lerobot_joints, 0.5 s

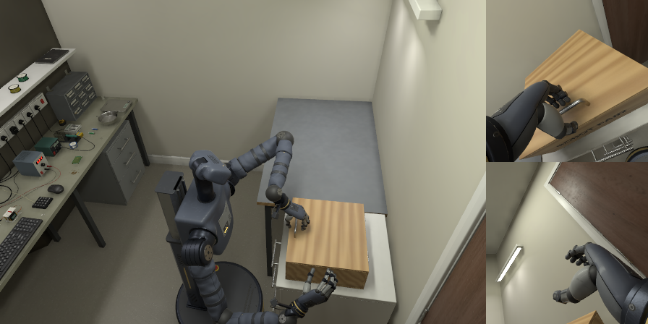R joints 18 21 7 103 131 -37 -21, 558 -214 289, 22 94 26, 67 -34 66, 73, tips 15 3 125, 21 91 125, 4 91 125, -13 91 122, -27 93 108. L joints 117 33 -101 131 73 -85 101, 434 73 170, 0 0 -100, -100 -5 0, 43, tips 15 -18 124, 21 -77 125, 4 -75 125, -12 -77 121, -28 -79 109. Torso joints 592. Base. Camera 521 -973 1517, -22 71 -67, 97 23 -7
{"right_j1.pos": 18.2, "right_j2.pos": 21.1, "right_j3.pos": 6.5, "right_j4.pos": 102.9, "right_j5.pos": 131.4, "right_j6.pos": -36.6, "right_j7.pos": -20.9, "right_grip.pos": 76, "right_thumb_x.pos": 14.7, "right_thumb_y.pos": 3.0, "right_thumb_z.pos": 124.5, "right_index_x.pos": 21.4, "right_index_y.pos": 90.8, "right_index_z.pos": 125.4, "right_middle_x.pos": 4.3, "right_middle_y.pos": 90.9, "right_middle_z.pos": 125.3, "right_ring_x.pos": -13.0, "right_ring_y.pos": 91.1, "right_ring_z.pos": 121.6, "right_little_x.pos": -27.3, "right_little_y.pos": 92.5, "right_little_z.pos": 107.9, "left_j1.pos": 116.5, "left_j2.pos": 33.3, "left_j3.pos": -100.8, "left_j4.pos": 130.6, "left_j5.pos": 72.9, "left_j6.pos": -84.9, "left_j7.pos": 101.2, "left_grip.pos": 45, "left_thumb_x.pos": 14.8, "left_thumb_y.pos": -17.5, "left_thumb_z.pos": 124.2, "left_index_x.pos": 21.0, "left_index_y.pos": -76.5, "left_index_z.pos": 125.0, "left_middle_x.pos": 4.5, "left_middle_y.pos": -75.4, "left_middle_z.pos": 125.2, "left_ring_x.pos": -12.5, "left_ring_y.pos": -76.6, "left_ring_z.pos": 121.3, "left_little_x.pos": -27.8, "left_little_y.pos": -78.5, "left_little_z.pos": 109.5, "t1.pos": 591.9, "forward.pos": 0.0, "left.pos": 0.0, "turn_left.pos": 0.0}

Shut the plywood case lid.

{"right_j1.pos": 18.3, "right_j2.pos": 21.2, "right_j3.pos": 6.5, "right_j4.pos": 103.1, "right_j5.pos": 131.3, "right_j6.pos": -36.5, "right_j7.pos": -20.8, "right_grip.pos": 76, "right_thumb_x.pos": 14.7, "right_thumb_y.pos": 3.1, "right_thumb_z.pos": 124.5, "right_index_x.pos": 21.3, "right_index_y.pos": 91.0, "right_index_z.pos": 125.4, "right_middle_x.pos": 3.5, "right_middle_y.pos": 91.0, "right_middle_z.pos": 125.2, "right_ring_x.pos": -12.9, "right_ring_y.pos": 91.3, "right_ring_z.pos": 121.6, "right_little_x.pos": -27.3, "right_little_y.pos": 92.5, "right_little_z.pos": 107.9, "left_j1.pos": 120.9, "left_j2.pos": 34.0, "left_j3.pos": -98.2, "left_j4.pos": 129.1, "left_j5.pos": 78.4, "left_j6.pos": -85.8, "left_j7.pos": 98.2, "left_grip.pos": 81, "left_thumb_x.pos": 14.8, "left_thumb_y.pos": -0.5, "left_thumb_z.pos": 124.3, "left_index_x.pos": 21.0, "left_index_y.pos": -93.0, "left_index_z.pos": 125.1, "left_middle_x.pos": 4.5, "left_middle_y.pos": -93.4, "left_middle_z.pos": 125.2, "left_ring_x.pos": -12.5, "left_ring_y.pos": -93.6, "left_ring_z.pos": 121.3, "left_little_x.pos": -27.8, "left_little_y.pos": -93.5, "left_little_z.pos": 107.5, "t1.pos": 591.0, "forward.pos": 0.0, "left.pos": 0.0, "turn_left.pos": 0.0}
